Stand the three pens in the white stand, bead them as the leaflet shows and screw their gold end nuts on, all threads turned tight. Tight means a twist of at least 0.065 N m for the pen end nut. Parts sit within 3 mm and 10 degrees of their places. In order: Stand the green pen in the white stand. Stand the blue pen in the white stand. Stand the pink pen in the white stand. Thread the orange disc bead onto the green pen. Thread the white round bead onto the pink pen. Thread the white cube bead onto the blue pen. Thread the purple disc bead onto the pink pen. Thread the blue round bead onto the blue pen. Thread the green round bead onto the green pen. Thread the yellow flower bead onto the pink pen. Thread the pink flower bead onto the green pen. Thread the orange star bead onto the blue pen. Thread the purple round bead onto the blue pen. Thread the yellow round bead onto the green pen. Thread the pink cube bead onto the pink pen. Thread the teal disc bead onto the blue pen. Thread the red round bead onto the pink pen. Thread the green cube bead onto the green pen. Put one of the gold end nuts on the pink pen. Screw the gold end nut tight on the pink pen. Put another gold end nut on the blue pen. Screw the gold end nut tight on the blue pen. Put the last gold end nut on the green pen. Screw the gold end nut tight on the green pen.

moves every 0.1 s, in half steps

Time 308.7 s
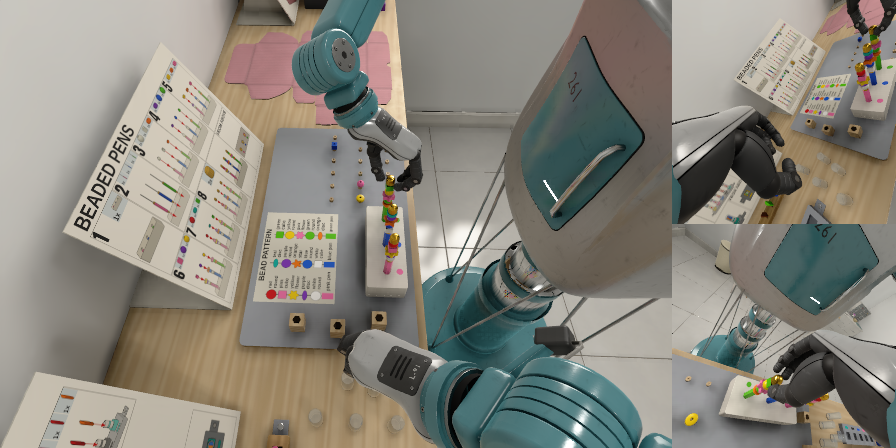C556 R522621352501600499595499470019t515530625i524564626m506563626e527558420 L511612271500600500584500447013t517473606i517434607m506456574e585552211

R502500499501388502500
R498500501502388504500e493480405
R500502500504412503500t500506500i500494500m500494500
R500500500504456503500
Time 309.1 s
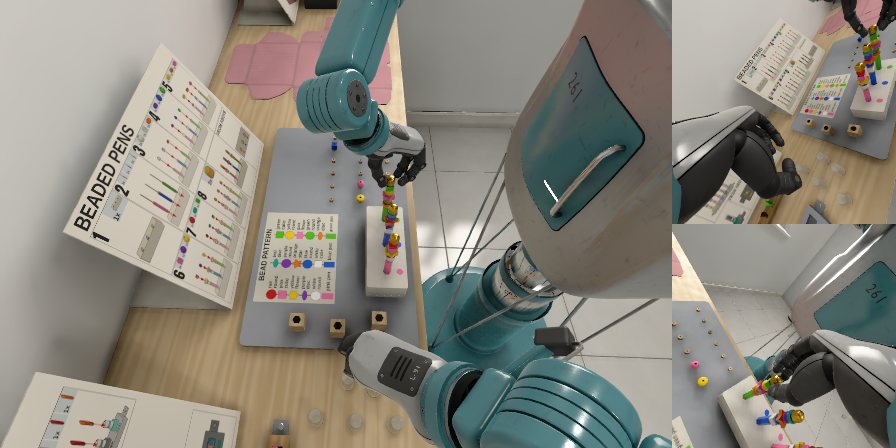C556 R522621352501600500594499534017t515531625i524563626m506562626e526556402 L511612271500600500584500447013t517473606i517434607m506456574e585552211

R500500500501488502500t500506500i499493500m500494500
R500500500t500502500i499495500m500494500
Rt500501499i499498499m500494499
Rt500505499i500496499m500499499
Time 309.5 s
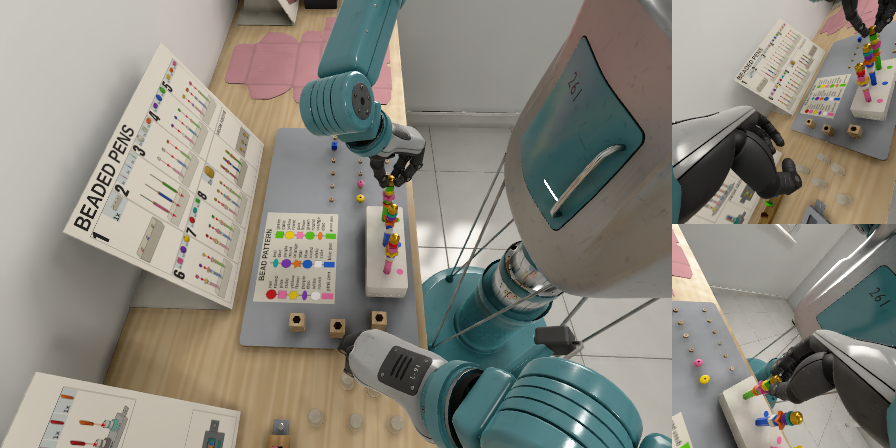C556 R522621352500600500592500539009t515533625i524558626m506555626e526556401 L511612271500600500584500446013t517473606i517434607m506456574e585552211

Rt501510497i499495498m500499498
R500500500500508500500t501512496
R500500500500544500500t501511497i499494498m500497499e499498530
R501500502500586500500m500496499
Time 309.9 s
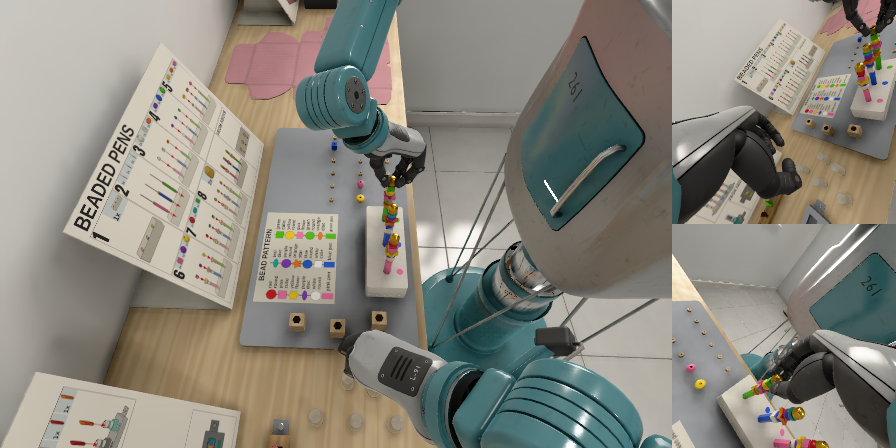C556 R522621352500600500596500526007t514536624i524558626m506556625e526556403 L511612270500600501584500447013t517473606i517434607m506456574e585552211

R499500503500608500500m500496498e504502588
R499500503500612500500t503511497i498493498m499495498
R498500501500612500500t503512496e517496601
R500500500498612501500i498493497
